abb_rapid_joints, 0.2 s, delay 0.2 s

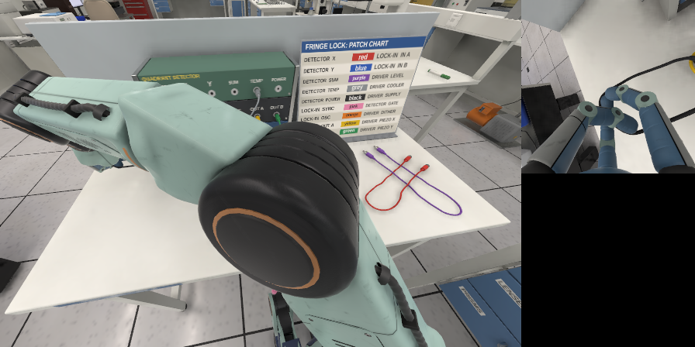R joints -56 26 63 -31 51 -146, 491 530 950, 51 30 -81, -69 -41 -59, 12, tips 0 29 108, 6 1 143, -6 1 143. Torso joints 36. Base. Head -9 49. Camera 97 197 1276, 65 -10 -75, -15 -99 0
MoveAbsJ [-56.5,26.4,62.9,-31.4,51.5,-145.6], vmax, fine, tool0;
g_MoveTo 11.5;
Set_thumb [0.0,29.3,108.3];
Set_index [6.2,0.8,143.3];
Set_middle [-5.5,1.5,143.0];
Set_torso [36.4];
Set_base [0.0,0.0,0.0];
Set_head [-8.6,48.8];

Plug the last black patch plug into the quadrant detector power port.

MoveAbsJ [-56.8,26.8,62.3,-32.0,52.2,-144.6], vmax, fine, tool0;
g_MoveTo 0.0;
Set_thumb [0.0,29.3,108.7];
Set_index [-0.5,0.1,140.2];
Set_middle [0.0,0.3,140.3];
Set_base [0.0,0.1,0.0];
Set_head [-8.8,48.8];
